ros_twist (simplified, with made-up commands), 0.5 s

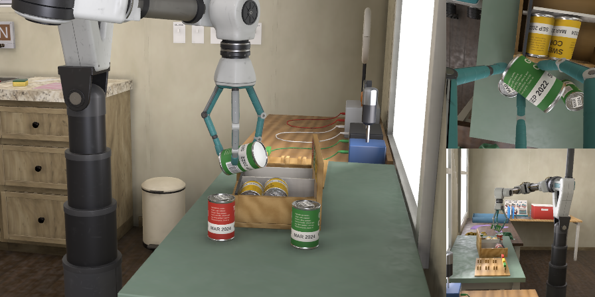R 439 -295 161, -1 6 -100, 94 -33 -3, 54, tips 0 -28 198, 30 19 199, -31 19 199. Base. Camera 615 -1497 441, -16 96 -21, 99 16 1

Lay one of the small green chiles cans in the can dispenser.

twist: {linear: {x: 0.054, y: 0.117, z: 0.009}, angular: {x: 0.21, y: 0.04, z: -0.70}}
gripper: {position: 0.038}
thumb: {thumb_x: 0.000, thumb_y: -0.002, thumb_z: 0.001}
index: {index_x: 0.000, index_y: 0.000, index_z: 0.000}
middle: {middle_x: 0.000, middle_y: 0.000, middle_z: 0.000}
cmd_vel: {linear: {x: 0.000, y: 0.000}, angular: {z: 0.000}}
